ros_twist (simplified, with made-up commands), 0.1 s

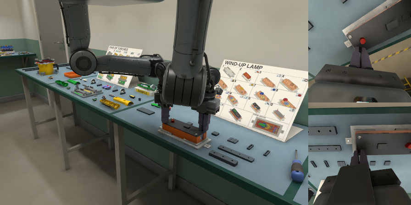R 337 -101 860, 0 0 -100, -16 99 0, 8. L 288 58 860, 0 1 -100, -65 -76 0, 8. Base. Camera -362 -514 1245, 67 66 -34, 70 -71 0

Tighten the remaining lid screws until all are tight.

right_twist: {linear: {x: 0.000, y: 0.000, z: 0.000}, angular: {x: 0.00, y: 0.00, z: 0.00}}
right_gripper: {position: 0.018}
left_twist: {linear: {x: 0.000, y: 0.001, z: 0.000}, angular: {x: -0.06, y: -0.02, z: 0.01}}
left_gripper: {position: 0.018}
cmd_vel: {linear: {x: 0.000, y: 0.000}, angular: {z: 0.00}}
